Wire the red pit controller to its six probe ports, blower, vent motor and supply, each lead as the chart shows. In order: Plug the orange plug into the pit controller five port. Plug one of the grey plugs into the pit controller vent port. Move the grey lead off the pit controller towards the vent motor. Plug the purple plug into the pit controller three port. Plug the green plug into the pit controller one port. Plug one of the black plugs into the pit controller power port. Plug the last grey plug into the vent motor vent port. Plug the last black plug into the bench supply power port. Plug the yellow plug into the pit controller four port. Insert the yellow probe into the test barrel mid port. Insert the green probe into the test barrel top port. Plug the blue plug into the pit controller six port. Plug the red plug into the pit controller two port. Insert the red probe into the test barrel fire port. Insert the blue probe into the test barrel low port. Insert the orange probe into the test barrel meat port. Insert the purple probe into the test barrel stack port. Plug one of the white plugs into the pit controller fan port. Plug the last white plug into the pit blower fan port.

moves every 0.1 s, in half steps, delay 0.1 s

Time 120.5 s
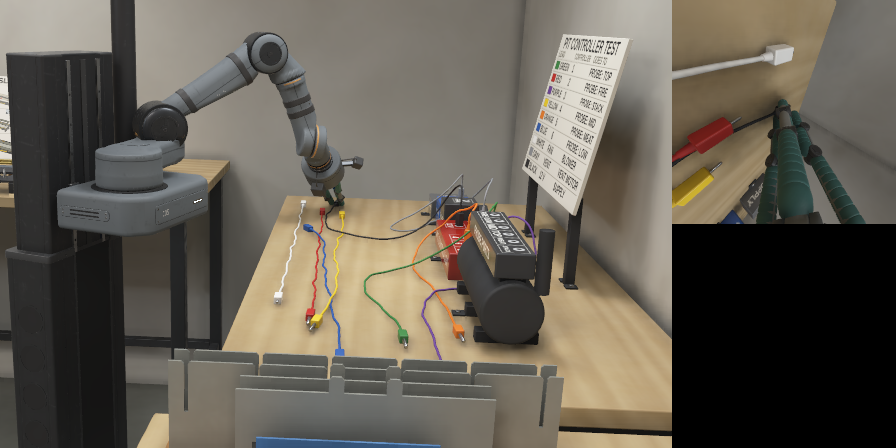C514 R506622802522563575425461554016e463525735

R500480493500498500500
R504460485498496499500
R509452482493490492500
R516452482488484486500
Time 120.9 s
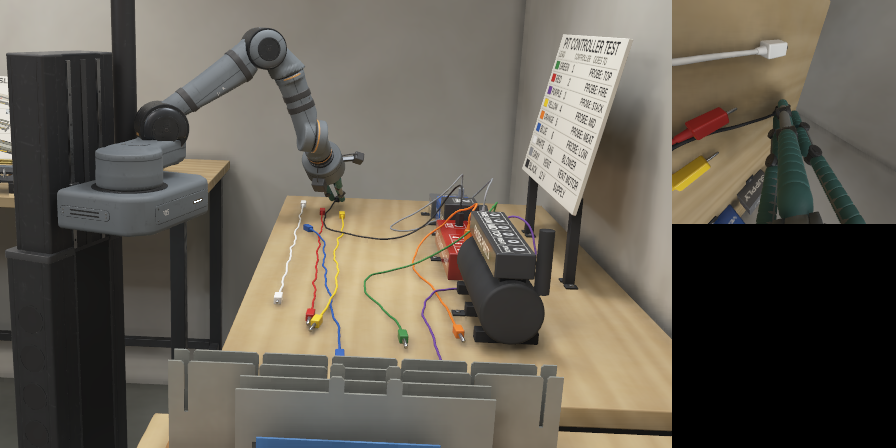C514 R507618800521563575424462553016e462521733

R521462486486478482500
R524472488486476479500
R523478490484474478500
R520482493482474477500
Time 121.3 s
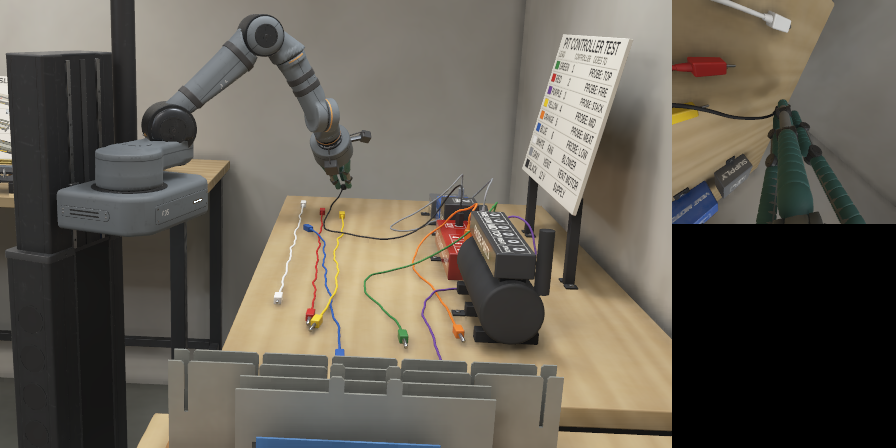C514 R511609797519567571413478544016e461515729

R520484493484476478500
R523486492484476478500
R526486492484474478500
R526486492483474480500
